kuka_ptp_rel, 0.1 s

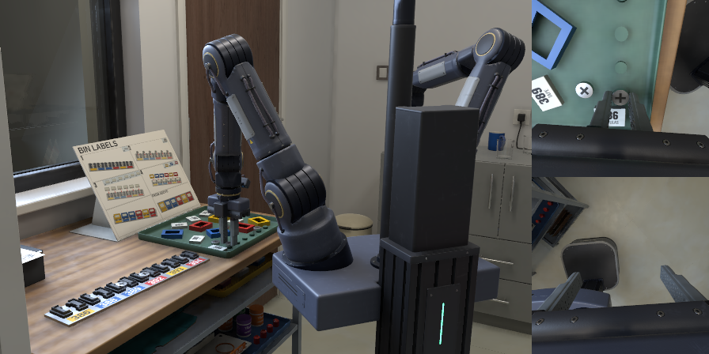R joints -14 -4 -15 111 -22 74 6, 337 -290 223, 0 0 -100, 0 -100 0, 110. L joints 9 18 -6 129 -35 32 -39, 327 282 28, 0 0 -100, -81 -59 0, 23. Torso joints 488. Base. Camera -1039 677 523, 92 -34 -22, -34 -94 0

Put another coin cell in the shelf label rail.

R: PTP_REL {A1 -0.01, A2 -0.06, A3 0.01, A4 0.03, A5 -0.01, A6 0.02, A7 0.02}
L: PTP_REL {A1 -0.02, A2 -1.99, A3 0.67, A4 -0.25, A5 1.31, A6 2.24, A7 -1.21}
L: GRIP(14.9)
